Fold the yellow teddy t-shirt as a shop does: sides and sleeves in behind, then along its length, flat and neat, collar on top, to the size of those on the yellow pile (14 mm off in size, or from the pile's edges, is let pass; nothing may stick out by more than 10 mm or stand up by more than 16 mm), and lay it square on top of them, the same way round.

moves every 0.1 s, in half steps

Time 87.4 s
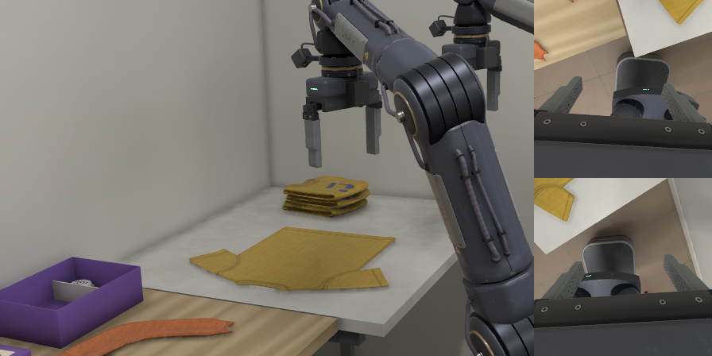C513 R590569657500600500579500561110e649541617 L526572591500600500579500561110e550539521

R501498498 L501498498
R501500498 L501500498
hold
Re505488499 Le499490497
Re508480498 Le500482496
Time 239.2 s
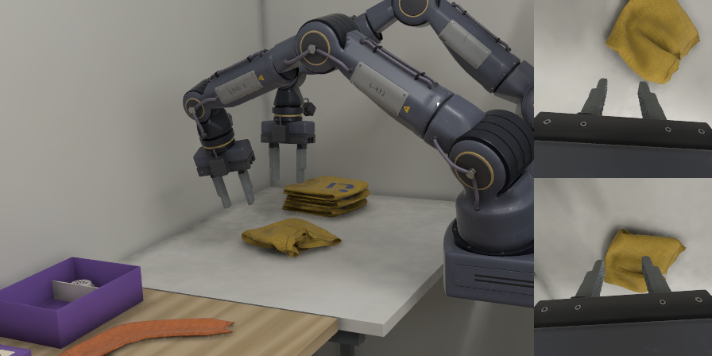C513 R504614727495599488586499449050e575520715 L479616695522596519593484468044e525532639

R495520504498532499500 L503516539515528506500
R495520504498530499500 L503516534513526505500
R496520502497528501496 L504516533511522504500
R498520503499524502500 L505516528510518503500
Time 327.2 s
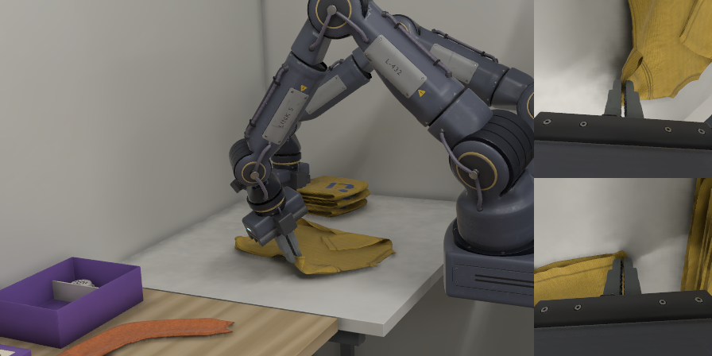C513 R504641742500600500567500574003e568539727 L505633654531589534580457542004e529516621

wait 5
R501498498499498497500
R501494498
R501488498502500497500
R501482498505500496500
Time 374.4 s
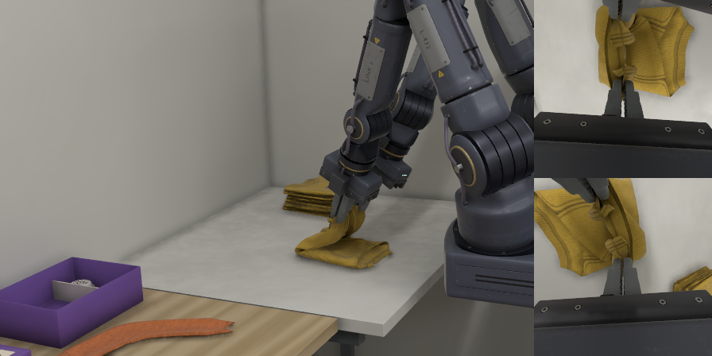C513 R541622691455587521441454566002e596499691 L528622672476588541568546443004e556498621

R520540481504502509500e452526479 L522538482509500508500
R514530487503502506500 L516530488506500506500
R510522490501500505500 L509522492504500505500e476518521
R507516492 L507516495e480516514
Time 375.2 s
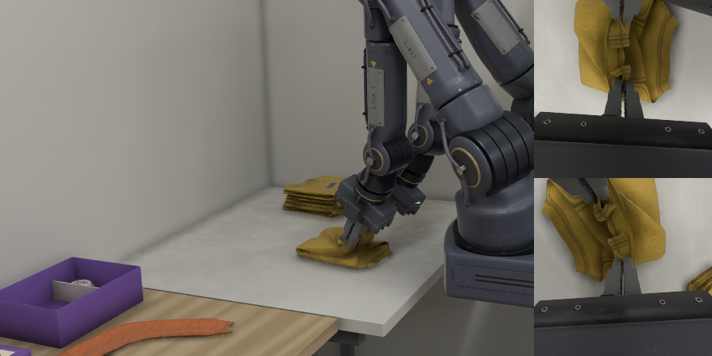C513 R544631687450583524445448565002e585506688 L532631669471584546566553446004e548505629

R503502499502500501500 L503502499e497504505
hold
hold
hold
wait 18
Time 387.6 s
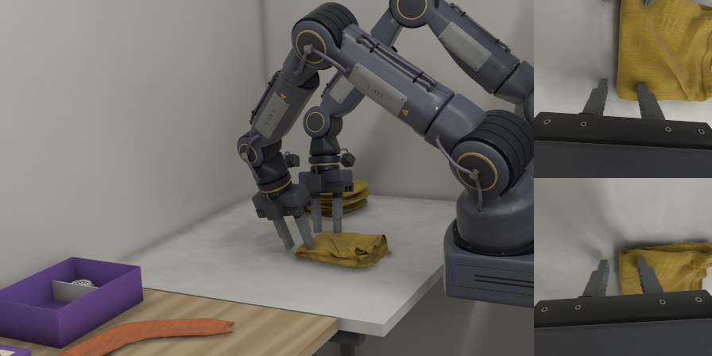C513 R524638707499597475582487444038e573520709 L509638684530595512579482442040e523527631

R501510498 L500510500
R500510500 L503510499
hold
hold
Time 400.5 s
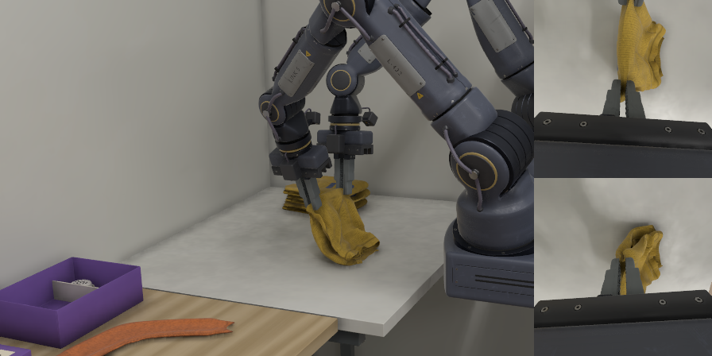C513 R533613700493599487579497439007e592502698 L517614678523594524579496439007e534509614

R518446489508506507500 L512444495509506508500
R517448491508506507500 L511448497509508508500
R514452496509506508500 L508454498508506507500
R510456499509506508500 L507458500508506507500
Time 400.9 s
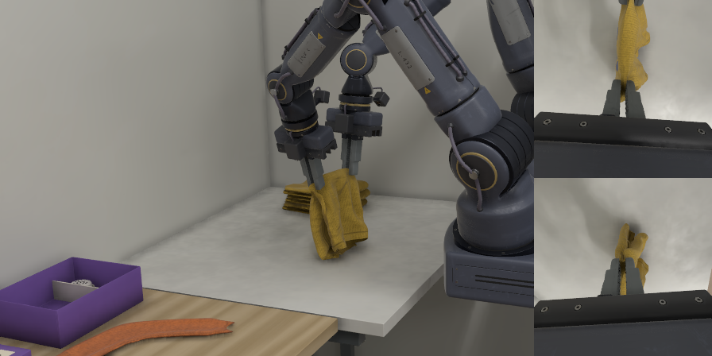C513 R536603699487599493576505436007e603496694 L518603678519594529576505436007e540504606

R507462500509504505500 L505462503508504507500
R506468501507502504500 L504466505506502506500
R504470505504502505500 L504470505505502503500
R504474505504502505500 L503472506505502503500
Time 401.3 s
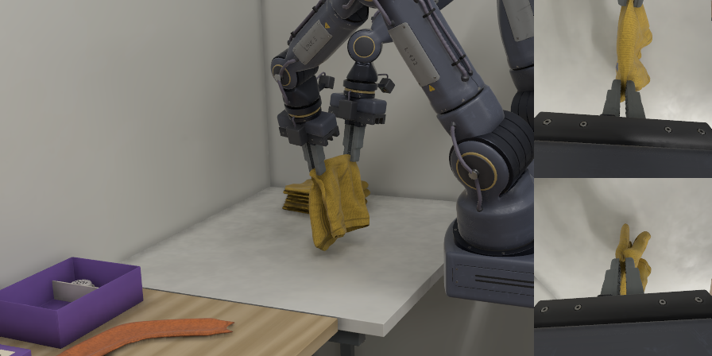C513 R537596699484599498575511434007e610494692 L519597679516593533575510434007e544501602

R503478506 L501478505504502505500
R502482504503500502500 L501480505
R501484505503500502500 L503484506502500501500
R501486505 L500486507503500502500
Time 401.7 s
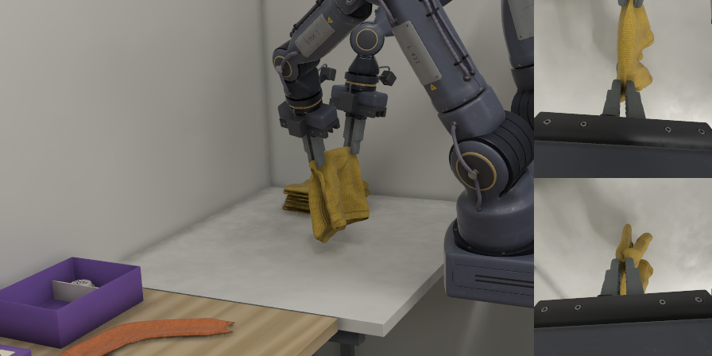C513 R537593700483598500574513434007e613493692 L519593680515593534574513434007e546500601

R501492503502500501500
hold
hold
hold
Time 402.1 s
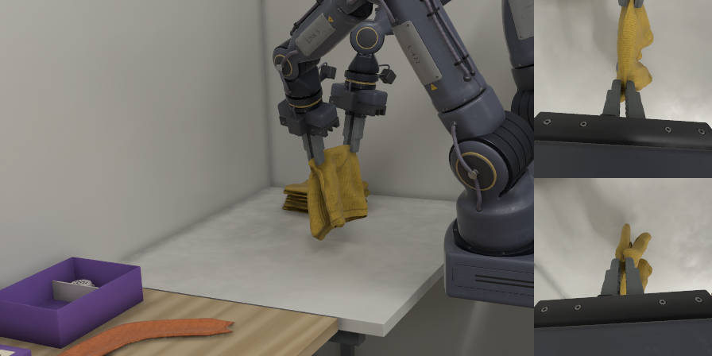C513 R537592701482598501574514434007e613493692 L519592680514593535574514434007e546500601

hold
hold
hold
hold
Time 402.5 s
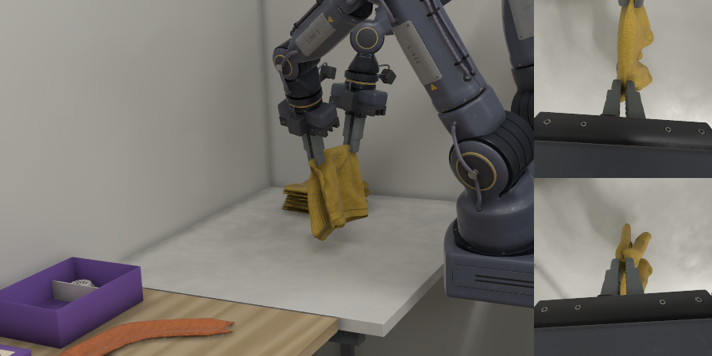C513 R537592701483598501574514434007e613493692 L519592680514593535574514434007e546500601

hold
hold
hold
hold
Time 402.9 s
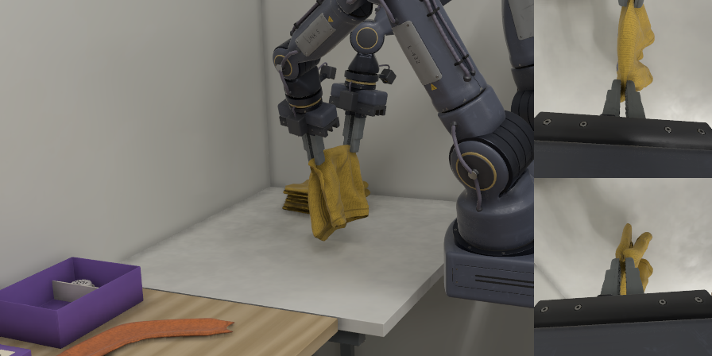C513 R537592701483598501574514434007e613493692 L519592680514593535574514434007e546500601

hold
hold
hold
hold
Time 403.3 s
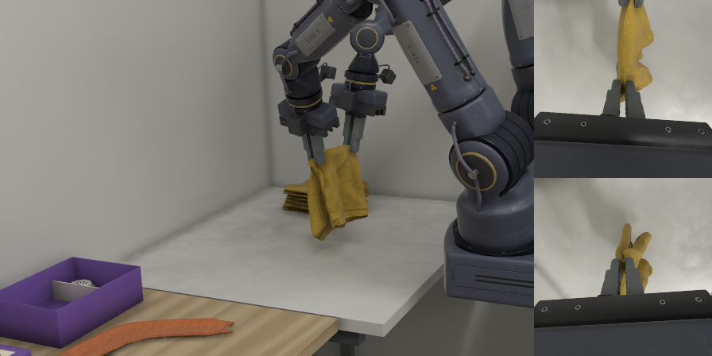C513 R537592701482598501574514434007e613493692 L519592680514593535574514434007e546500601

hold
hold
hold
R499494509501502505500 L500494507502500504500
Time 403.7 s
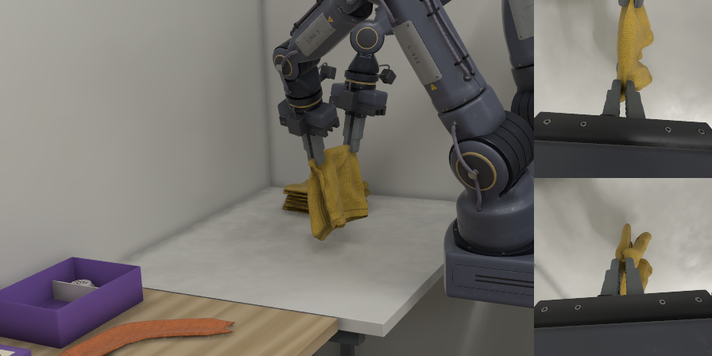C513 R537592701482598501574514434007e613493692 L519592680514593535574514434007e546500601

R494490518504502509500 L495488516506502506500
R491490523507502511500 L491488523508502509500
R490490525509500512500 L490490525510500510500
R490490529511500513500 L490490529511500513500
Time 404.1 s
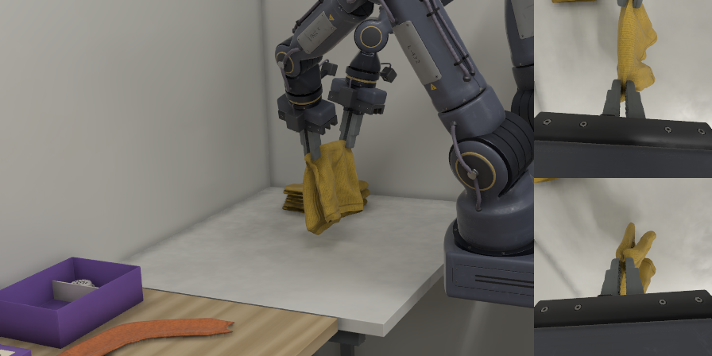C513 R535590706474596506572523435007e616492692 L517590685508591541572523435007e546500601

R488490532513500514500 L488490532513500514500
R485490538514500515500 L485490538514500515500
R483490541516500516500 L483490541514500515500
R483490546515500518500 L482488547515500518500
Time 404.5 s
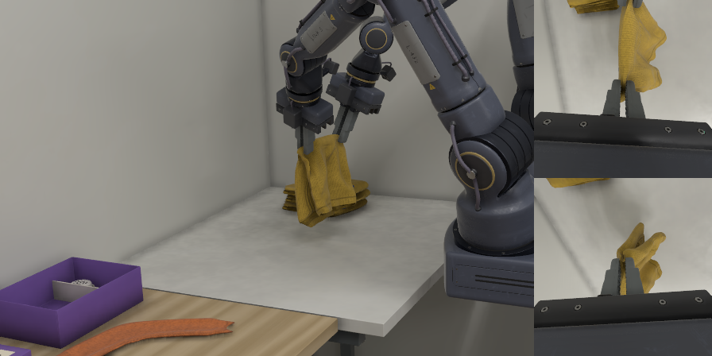C513 R531589714464592516569537438007e617492692 L513589693499587549569536438007e546500603

R481488549517500519500 L480488551517500519500
R479488557519500520500 L478490554519500520500
R478490559519500520500 L479490557518500522500
R478492559518500522500 L478490559518500522500
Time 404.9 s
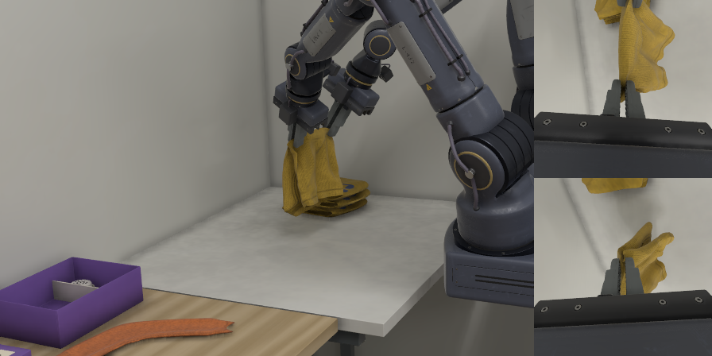C513 R527587726452584526563554444007e616492691 L509587705487579560562554443006e545501607

R479490557516500521500 L479490557519500520500
R481492553515500518500 L480492551516500516500
R486494545513502514500 L484494544513500514500
R490494538512502511500 L489494540511500513500
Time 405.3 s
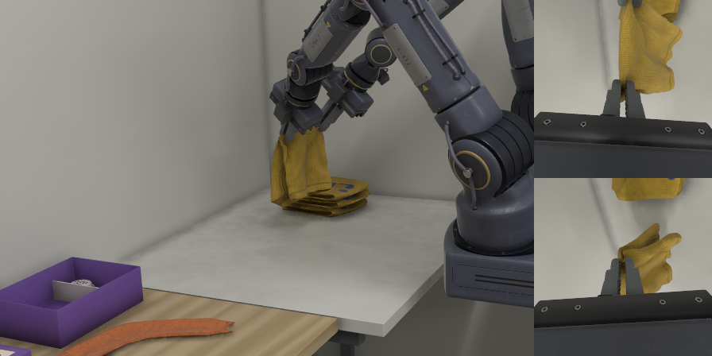C513 R523585736443574535555566449007e613493690 L504586716478570568556566449006e543503614

R492494534510500510500 L492494534510500510500
R492496530508500509500 L492494530508500509500
R494498527507500508500 L492498526507498508500
R494498522506500506500 L494496522506498506500
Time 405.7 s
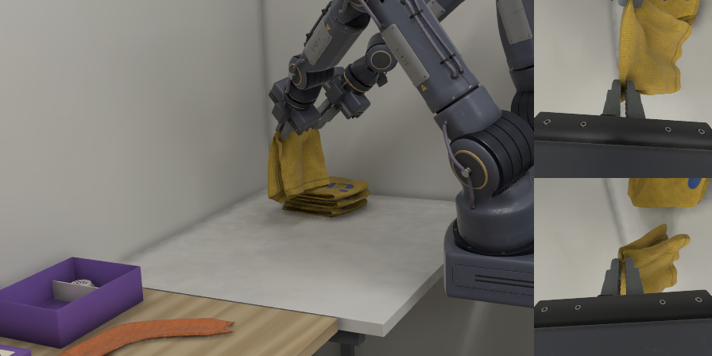C513 R521585743438569539551572454007e609494690 L503585722474565571552572454006e543504619

R496496519504500505500 L497496517504500505500
R496496514504500505500 L497498512504500505500
R499498509 L499498509
L501498505
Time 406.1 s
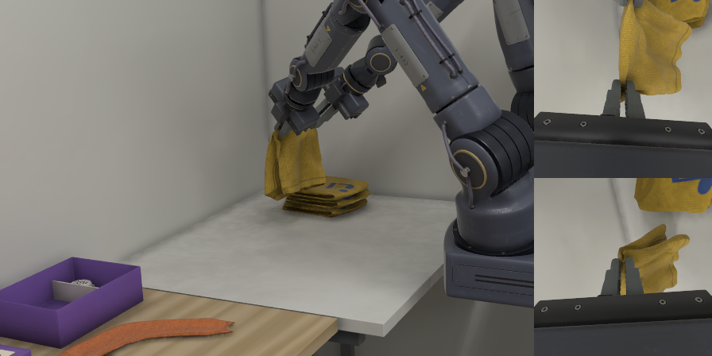C513 R520585746437566540550574455007e608494690 L502585725472563573550574455006e543505622

R502498501
hold
hold
hold
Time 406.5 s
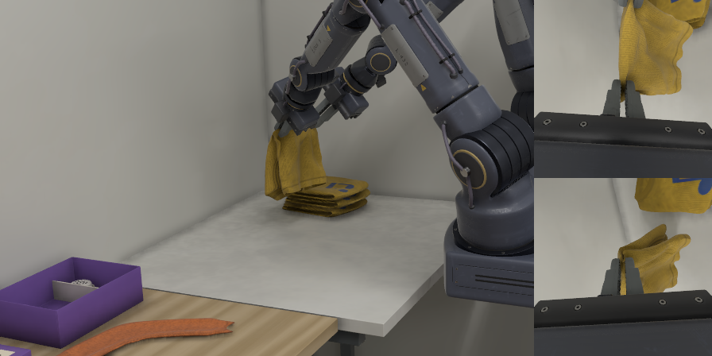C513 R520585746437566540550574455007e608494691 L502585725472563573550574455006e543505622

hold
hold
R501498498
hold
